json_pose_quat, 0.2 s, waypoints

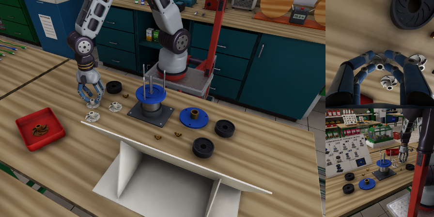R 729 -203 30, 0 0 -100, -32 95 0, 22, tips 18 -19 146, 18 19 147, -18 19 147, -18 -19 147. Base. Camera 1255 375 611, -68 -30 -66, -43 90 3
{"arm": {"position": [0.729, -0.203, 0.030], "rotation": [0.000, -0.161, 0.987, -0.001], "gripper": 0.022, "thumb": [0.018, -0.019, 0.146], "index": [0.018, 0.019, 0.147], "middle": [-0.018, 0.019, 0.147], "ring": [-0.018, -0.019, 0.147]}, "base": [0.000, 0.000, 0.000]}

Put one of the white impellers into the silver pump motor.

{"arm": {"position": [0.729, -0.203, 0.025], "rotation": [0.001, -0.160, 0.987, -0.001], "gripper": 0.013, "thumb": [0.018, -0.014, 0.146], "index": [0.018, 0.013, 0.147], "middle": [-0.018, 0.013, 0.147], "ring": [-0.018, -0.013, 0.147]}}
